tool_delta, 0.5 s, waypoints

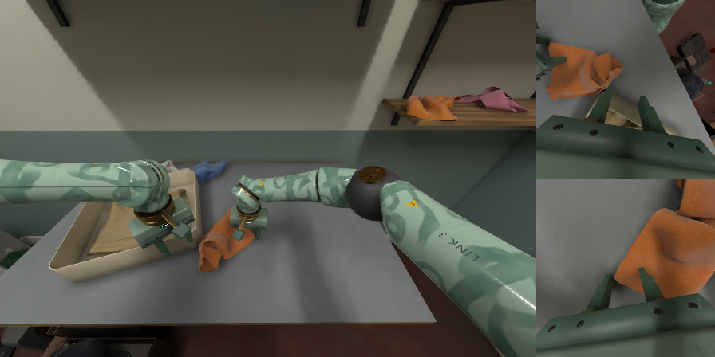R -62 541 343, -5 100 1, -100 -5 3, 46. L -228 419 239, 0 100 -1, -75 0 -66, 46. Base. Head 0 40. Camera 556, 0 64 77, 100 0 0

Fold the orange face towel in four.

R501500504500501500490 B500500500
